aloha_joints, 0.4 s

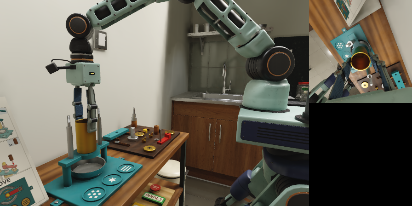R joints -28 43 8 77 -6 60 -40, 523 325 178, 0 1 -100, 98 -22 0, 59. Torso joints 349. Base. Camera 78 727 339, 45 -88 -17, -89 -46 1
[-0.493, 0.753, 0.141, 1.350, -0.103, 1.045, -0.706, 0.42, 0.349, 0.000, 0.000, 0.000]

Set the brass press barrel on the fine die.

[-0.493, 0.754, 0.141, 1.357, -0.104, 1.035, -0.705, 0.36, 0.350, 0.000, 0.000, 0.000]
